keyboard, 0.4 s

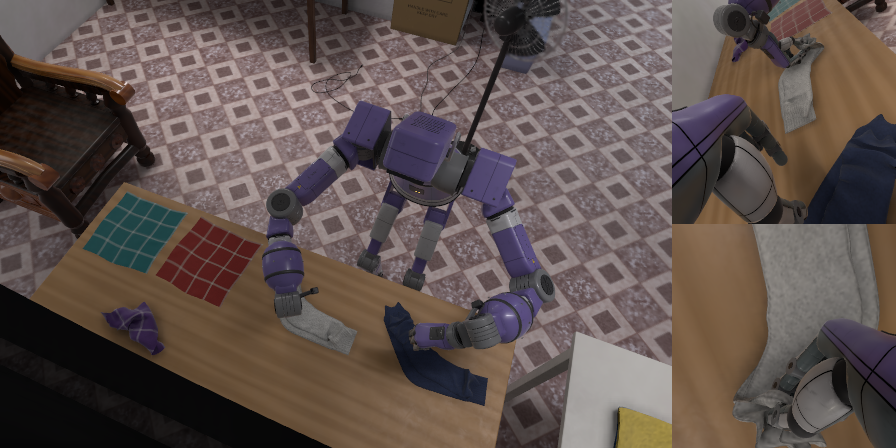R -130 1352 565, -21 48 85, 12 88 -47, 0, tips 15 35 125, 24 49 125, 8 51 125, -10 43 56. L 259 1222 361, 0 100 -1, 98 0 -18, 24, tips 15 -19 124, 15 -74 125, 7 -43 74, -10 -40 66. Base. Camera 2184, 1 86 52, 100 -1 0

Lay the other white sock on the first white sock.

R> d1 s3 i1 L> x1
